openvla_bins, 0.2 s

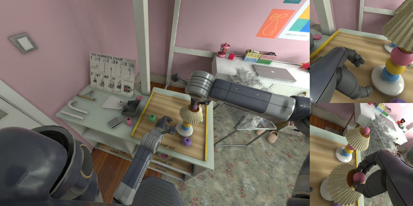R 198 13 547, -1 65 76, 69 -54 48, 21, tips 15 28 124, 24 64 125, 6 65 126, -10 42 56, -22 42 51. L 101 141 663, 64 34 69, 20 79 -58, 58, tips 15 -10 124, 23 -83 126, 6 -83 125, -10 -40 66, -21 -39 59. Base. Camera 678, 1 -66 -75

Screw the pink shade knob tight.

127 128 128 129 125 124 17 127 122 130 128 131 129 128 131 129 128 129 127 128 128 128 128 128 128 128 128 128 155 128 128 128 128 128 128 128 128 128 128 128 128 128 128 128 128 128 128
